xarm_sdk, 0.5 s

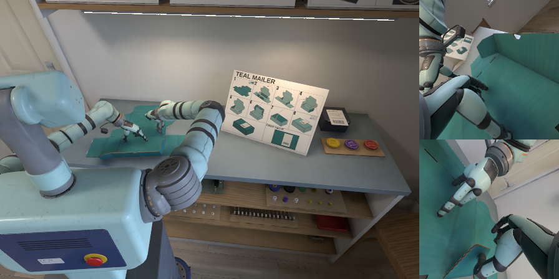R 634 -69 48, 35 2 -94, 52 83 21, 32, tips 13 9 91, 13 70 91, 5 37 62. L 554 20 11, 0 -1 -100, 1 100 -1, 61, tips 13 12 102, 13 -87 104, 5 -37 63. Base. Camera -272 -305 820, 71 -3 -71, -5 -100 -1
right.set_servo_cartesian([633.6, -69.1, 47.6, 167.6, 16.3, 144.5])
right.set_gripper_position(333)
right.move_thumb(13.3, 9.0, 90.9)
right.move_index(12.7, 69.6, 91.3)
right.move_middle(5.3, 36.8, 62.2)
left.set_servo_cartesian([554.5, 20.1, 11.0, -179.4, -0.2, 179.7])
left.set_gripper_position(644)
left.move_thumb(12.6, 11.7, 101.9)
left.move_index(12.9, -87.1, 104.3)
left.move_middle(5.0, -36.9, 62.7)
base.move(0.0, 0.0, 0.0)

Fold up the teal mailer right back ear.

right.set_servo_cartesian([631.8, -37.4, 15.2, 167.0, 23.9, 151.8])
right.set_gripper_position(324)
right.move_thumb(13.0, 10.0, 89.9)
right.move_index(12.6, 69.6, 91.2)
right.move_middle(5.3, 36.1, 62.3)
left.set_servo_cartesian([554.2, 22.1, 0.1, -179.7, -0.4, 179.6])
left.set_gripper_position(490)
left.move_thumb(11.8, 6.0, 102.9)
left.move_index(14.6, -73.6, 107.1)
left.move_middle(5.4, -36.2, 62.5)
base.move(0.0, -0.1, 0.0)
